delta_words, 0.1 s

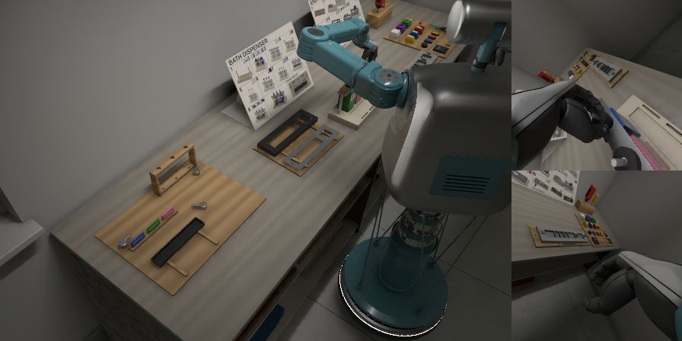R 933 915 1465, 0 100 0, 13 0 99, 35, tips 15 22 124, 24 72 125, 7 72 125. L 468 972 1567, 1 100 -1, -67 0 -75, 25, tips 15 -28 124, 24 -67 125, 7 -68 124. Base. Camera 1139, 0 72 70, 100 -1 0

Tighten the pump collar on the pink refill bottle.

R right 0 open 1t500500500i500500500m500500500 L down 1 away 1 cw 19 close 15t501481494i498510497m500509497
